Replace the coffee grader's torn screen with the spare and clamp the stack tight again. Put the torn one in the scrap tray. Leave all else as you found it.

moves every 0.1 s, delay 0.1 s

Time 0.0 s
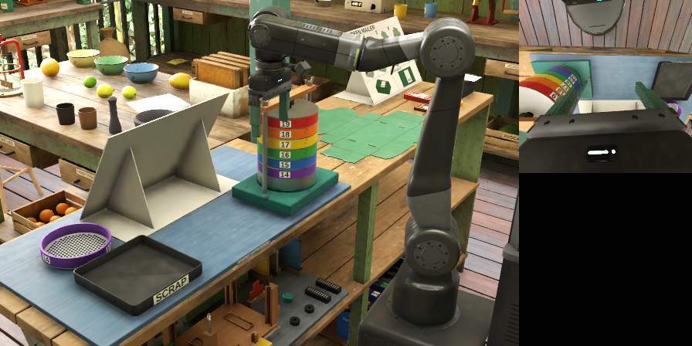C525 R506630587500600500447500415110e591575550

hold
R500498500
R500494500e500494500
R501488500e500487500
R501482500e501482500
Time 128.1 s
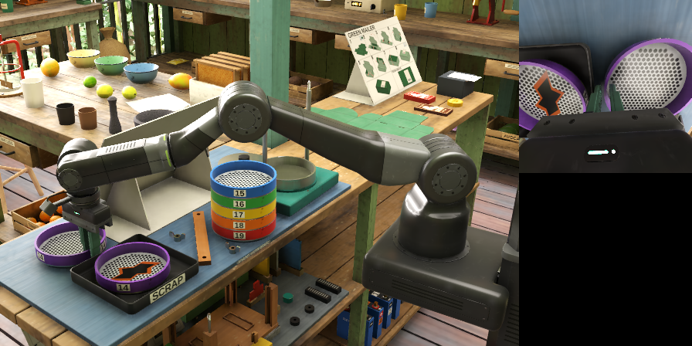C525 R406693550500600500419500559014e493603541

R502499501500500500486
hold
hold
hold
hold
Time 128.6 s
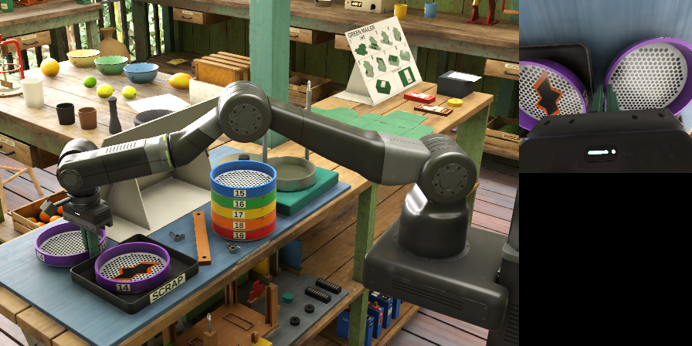C525 R406693550500600500419500559004e493603541

hold
R501495500
R501491500
R501486500
R502481499
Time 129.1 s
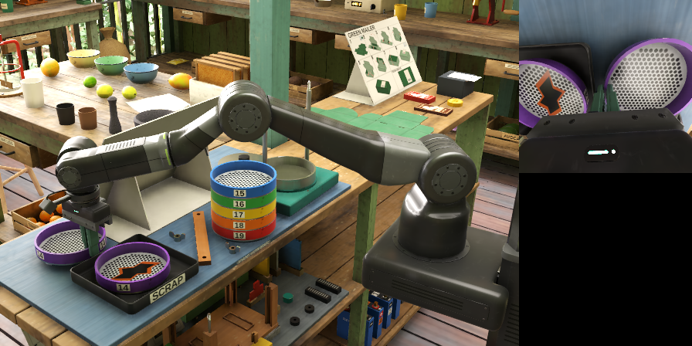C525 R406691550501600500419501559004e494603541

R507472493
R514465485501500501500
R524465476
R533469471
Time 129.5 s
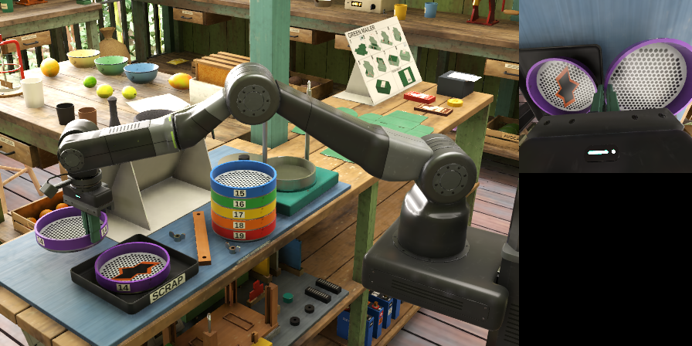C525 R410679545500600500419500559004e497594539

R539473471
R543475474
R547477481
R550479490
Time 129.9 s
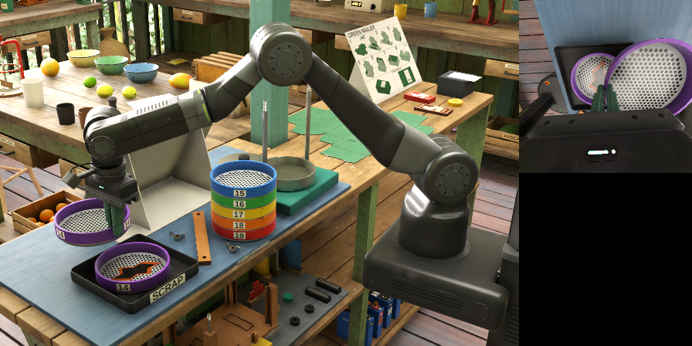C525 R428668533500600500419500559004e511573533

R551480501
R551481511
R551482517
R549483521
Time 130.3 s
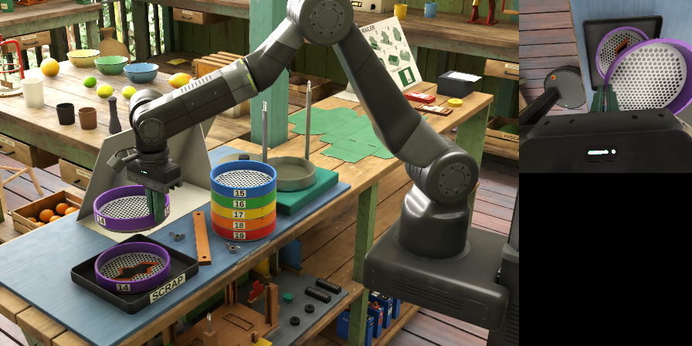C525 R450660535500600500419500559004e528555534

R548483524
R548484526
R548486526
R548489527
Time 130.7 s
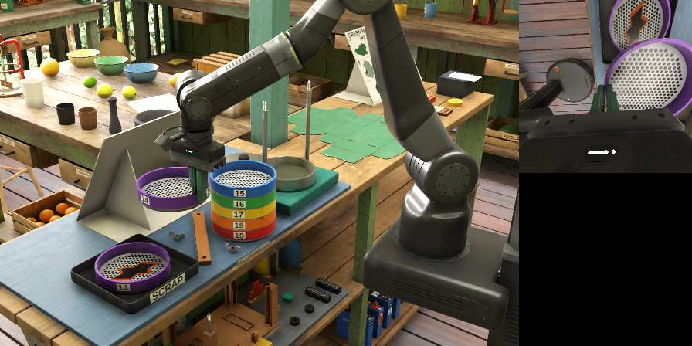C525 R471653545500600500419500559004e545543540

R548491528
R548493528
R548496528
R548497529
